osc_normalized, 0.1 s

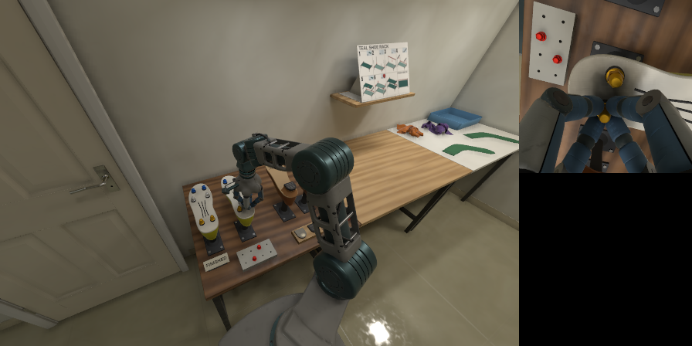R 518 -31 197, 0 0 -100, 88 -47 0, 10, tips 0 -16 157, 14 0 158, 0 13 157, -15 0 157. Base. Camera 19 130 794, 71 -30 -64, -39 -92 0

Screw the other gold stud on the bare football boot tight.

[0.000, 0.000, 0.000, 0.000, 0.000, 0.012, 1.00, 0.000, -0.032, 0.013, 0.050, 0.000, 0.025, 0.000, 0.038, 0.019, -0.044, 0.000, 0.019, 0.000, 0.000, 0.000]
